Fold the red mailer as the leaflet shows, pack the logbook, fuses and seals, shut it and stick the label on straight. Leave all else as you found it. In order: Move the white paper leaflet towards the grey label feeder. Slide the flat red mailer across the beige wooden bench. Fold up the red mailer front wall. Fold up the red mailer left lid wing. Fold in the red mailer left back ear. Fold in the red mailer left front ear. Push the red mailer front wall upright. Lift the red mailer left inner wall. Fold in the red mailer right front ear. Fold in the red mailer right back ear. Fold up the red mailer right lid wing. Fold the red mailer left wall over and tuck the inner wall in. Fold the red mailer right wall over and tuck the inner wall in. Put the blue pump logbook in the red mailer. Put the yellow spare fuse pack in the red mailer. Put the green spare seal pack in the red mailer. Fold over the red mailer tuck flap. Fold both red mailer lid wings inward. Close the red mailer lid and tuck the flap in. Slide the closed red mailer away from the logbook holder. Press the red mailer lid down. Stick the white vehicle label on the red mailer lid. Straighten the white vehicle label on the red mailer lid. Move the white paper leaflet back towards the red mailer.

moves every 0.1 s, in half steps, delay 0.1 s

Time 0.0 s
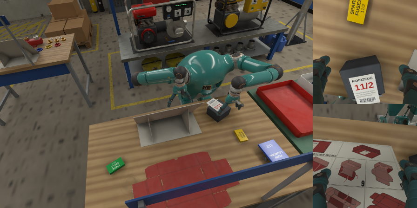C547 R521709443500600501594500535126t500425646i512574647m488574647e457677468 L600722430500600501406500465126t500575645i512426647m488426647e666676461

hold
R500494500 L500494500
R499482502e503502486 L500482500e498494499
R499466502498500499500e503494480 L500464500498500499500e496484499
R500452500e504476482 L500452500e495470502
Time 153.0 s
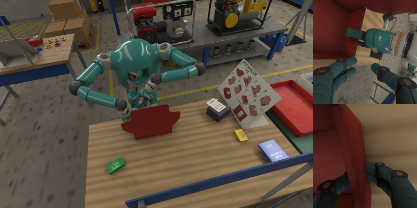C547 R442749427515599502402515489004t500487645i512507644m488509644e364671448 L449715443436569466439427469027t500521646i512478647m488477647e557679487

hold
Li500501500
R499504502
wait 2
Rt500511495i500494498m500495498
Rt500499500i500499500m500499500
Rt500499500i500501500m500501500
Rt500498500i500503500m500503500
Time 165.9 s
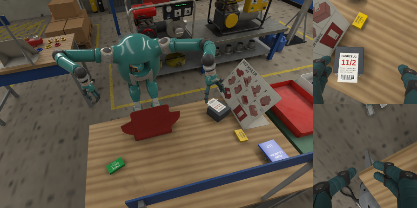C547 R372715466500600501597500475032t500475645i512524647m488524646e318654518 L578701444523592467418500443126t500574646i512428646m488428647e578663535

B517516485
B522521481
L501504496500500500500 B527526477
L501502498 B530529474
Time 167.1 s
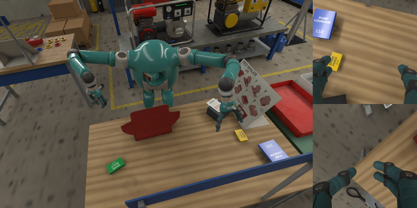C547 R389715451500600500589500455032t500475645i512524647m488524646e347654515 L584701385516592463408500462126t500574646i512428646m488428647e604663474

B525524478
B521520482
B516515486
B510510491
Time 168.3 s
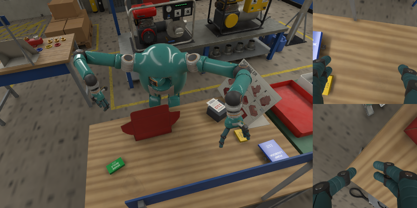C547 R394715445500600501585500448032t500475645i512524647m488524646e358654511 L583701363513592462405500470126t500574646i512428646m488428647e611663450

L544512501
L588526505
L609532506
L609530506
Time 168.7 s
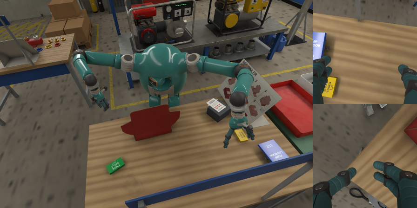C547 R394715445500600500585500448032t500475645i512524647m488524646e358654511 L592704363513592462405500470126t500574645i512428646m488428647e614663453

L606530507
L606530507
L607530505
L605530505500502500500
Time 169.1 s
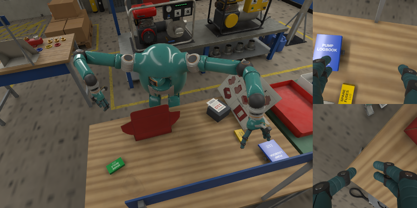C547 R394715445500600500585500448032t500475645i512524647m488524646e358654511 L615710365512592462405500470126t500574645i512428646m488428647e619664461

L604530507
L606528507
L604530507
L596528506
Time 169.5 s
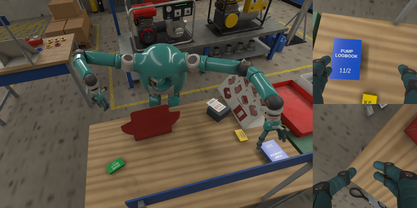C547 R394715445500600500585500448032t500475645i512524647m488524646e358654511 L638716366512592462404500471126t500574645i512428646m488428647e621667463

L561518503
L521506501
hold
hold
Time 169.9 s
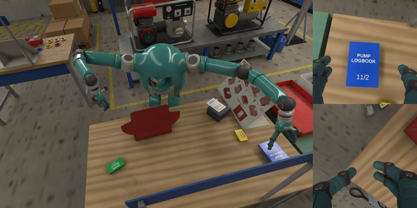C547 R394715445500600500585500448032t500475645i512524647m488524646e358654511 L651720367512591461404500471126t500574646i512428646m488428647e620670460

L501532498t500496500i500503500m500503500
L503562497500502500500t500495501i500504501m500504501
L503572497t500497500i500503500m500503500
L503566497t500495501i500504501m500504501
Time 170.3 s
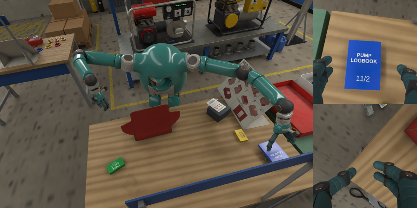C547 R394715445500600500585500448032t500475645i512524647m488524646e358654511 L652727367512592461404500471123t500570646i512430647m488430647e620672460

L501562498t500501500i500499500m500499500
L500556500t500501499i500499499m500499499e497514497
L502542501t500502499i500499499m500499499e498510495
L500528500
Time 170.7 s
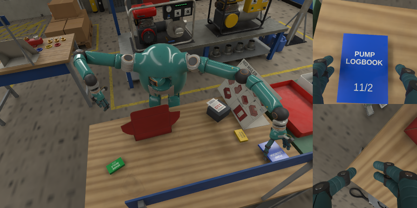C547 R394715445500600500585500448032t500475645i512524647m488524646e358654511 L652740367512591461404500471121t500569646i512432647m488432647e620677459

L498516499
hold
hold
hold
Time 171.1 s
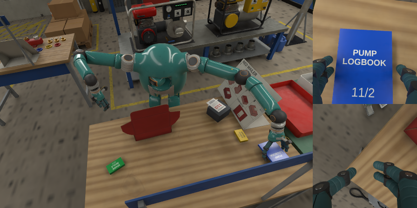C547 R394715445500600500585500448032t500475645i512524647m488524646e358654511 L652744367512591461404500471121t500570645i512432646m488432646e619679458

hold
hold
L502498501
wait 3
Lt500494500i500506500m500505500
hold
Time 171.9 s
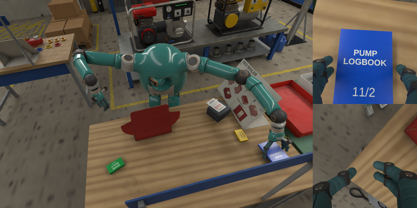C547 R394715445500600500585500448032t500475645i512524647m488524646e358654511 L652744367512591461404500471118t500568646i512433646m488433647e619679458

Li500505500m500505500
Lt500498500i500505500m500505500
Lt500498500i500505500m500505500
Lt500498500i500505500m500505500
Lt500497500i500506500m500505500
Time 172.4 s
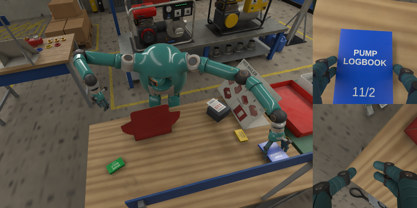C547 R394715445500600500585500448032t500475645i512524647m488524646e358654511 L652744367512591461404500471105t500563646i512441646m488441647e619679458

Lt500496500i500501500m500505500
Lt500497501i500503501m500503501
Lt500489502i500509501m500508501
Lt500480502i500516501m500515501
Lt500478501i500518501m500517501
Lt500477500i500519500m500518500
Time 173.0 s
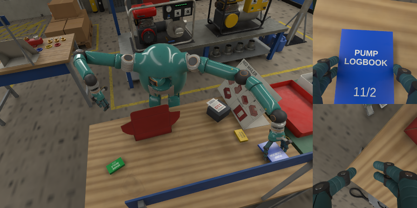C547 R394715445500600500585500448032t500475645i512524647m488524646e358654511 L652744367512591461404500471099t500560646i512444647m488444647e619679458

hold
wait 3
L500472500
L497444501
L488428504498496499500
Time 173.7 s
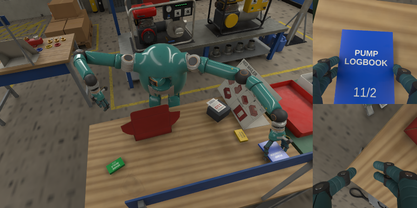C547 R394715445500600501585500448032t500475645i512524647m488524646e358654511 L652740367512591461404500471099t500560645i512444646m488444646e619678459

L473434509500488500500
L447454517500476500500
L419478523500466500500
L404492529500462500500
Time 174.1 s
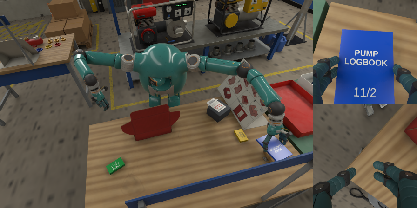C547 R394715445500600500585500448032t500475645i512524647m488524646e358654511 L644729369517591463409500460099t500560645i512444646m488444646e622670464

L402496530499460502500
L402498530499458502500
L402496528499458502500
L402496528501458503500
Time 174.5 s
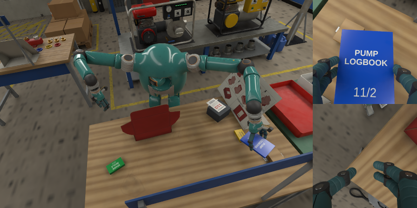C547 R394715445500600501585500448032t500475645i512524647m488524646e358654511 L623728376527591469425500434099t500560645i512444646m488444646e623666467

L400496529501458503500
L400496527499458502500
L402498528499458502500e474510456
L404498529502458501500e466512449
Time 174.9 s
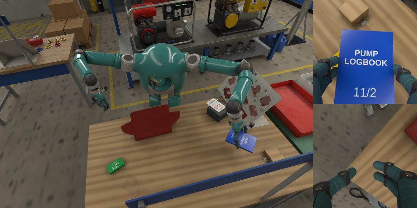C547 R394715445500600501585500448032t500475645i512524647m488524646e358654511 L602727382535591478448500415099t500560645i512444646m488444646e620668461

L402496528502458501500e459512444
L402496528499458502500
L402498530499458502500
L402498530501458503500e445508446
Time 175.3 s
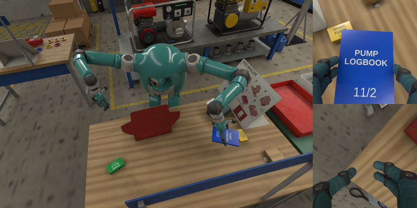C547 R394715445500600500585500448032t500475645i512524647m488524646e358654511 L582727389540591490477500403099t500560645i512444646m488444646e612670449

L411496527502460501500e445492452
L445496516500474500500e465488472
L481498506e488494491
Le498496499
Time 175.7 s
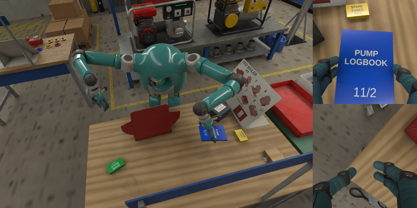C547 R394715445500600500585500448032t500475645i512524647m488524646e358654511 L566726393541591499499500400099t500560645i512444646m488444646e601670440

hold
hold
hold
L500500500
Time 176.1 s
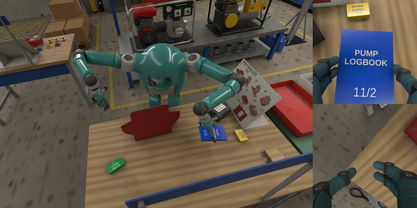C547 R394715445500600501585500448032t500475645i512524647m488524646e358654511 L567726393541591500499500400099t500560645i512444646m488444646e601670440

hold
L500502500
hold
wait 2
B500498502
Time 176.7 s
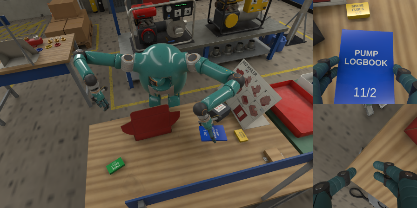C547 R394715445500600500585500448032t500475645i512524647m488524646e358654511 L567726393541591500499500400099t500560645i512444646m488444646e601670440

B499494506
B497487512
B496481518
B495475523
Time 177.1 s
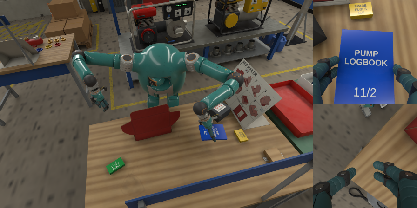C547 R392715443500600501587500450032t500475645i512524647m488524646e354654508 L567727397540591501503500400099t500560645i512444646m488444646e599670445

B494471528
B494467531
B494465533
B494465533
